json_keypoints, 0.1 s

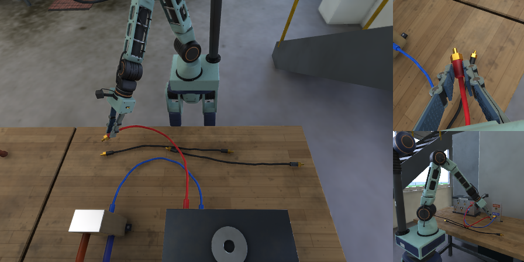R 455 -305 182, 44 -45 -78, -71 -70 0, 19. Base. Camera 873 88 865, -53 -4 -85, -3 100 -3
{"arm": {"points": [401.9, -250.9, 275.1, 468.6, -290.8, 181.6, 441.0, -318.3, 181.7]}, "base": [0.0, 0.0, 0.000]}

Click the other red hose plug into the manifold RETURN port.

{"arm": {"points": [432.7, -254.5, 278.1, 499.9, -289.8, 184.6, 488.3, -306.3, 184.7]}, "base": [-0.1, 0.0, 0.000]}
